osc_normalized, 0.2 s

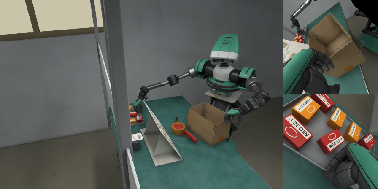R 648 -495 19, -17 11 -98, 83 -51 -21, 0, tips 15 37 124, 18 49 123, 5 50 125, -12 49 122, -27 49 110. L 567 322 218, 1 0 -100, 25 97 0, 40, tips 15 -19 124, 21 -74 126, 4 -74 125, -12 -75 121, -27 -77 110. Base. Camera 1767 699 1021, -62 -64 -45, -70 71 -5

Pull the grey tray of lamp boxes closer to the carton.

[-0.009, 0.008, 0.000, 0.000, 0.000, 0.000, 1.00, 0.000, 0.000, 0.000, 0.000, 0.000, 0.000, 0.000, 0.000, 0.000, 0.000, 0.000, 0.000, 0.000, 0.000, 0.000, 0.000, 0.000, 0.000, 0.000, 0.000, 0.000, 0.16, 0.000, 0.000, 0.000, 0.000, 0.000, 0.000, 0.000, 0.000, 0.000, 0.000, 0.000, 0.000, 0.000, 0.000, 0.000, 0.000, 0.000, 0.000]
